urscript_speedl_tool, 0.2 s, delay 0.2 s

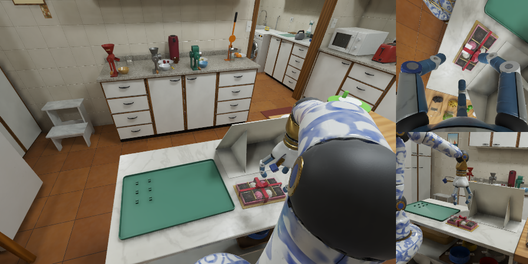R 267 480 380, -1 100 1, -20 -1 98, 70, tips 0 -43 147, 37 21 147, -37 21 146. Base. Camera 652, 0 61 79, 100 0 0

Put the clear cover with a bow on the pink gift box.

speedl(in_tool([-0.001, -0.018, -0.014, 0.00, 0.00, 0.00]), a=5)
rq_move(130)
set_thumb([0.000, 0.000, 0.000])
set_index([0.000, 0.000, 0.000])
set_middle([0.000, 0.000, 0.000])
set_base([0.000, 0.000, 0.00])
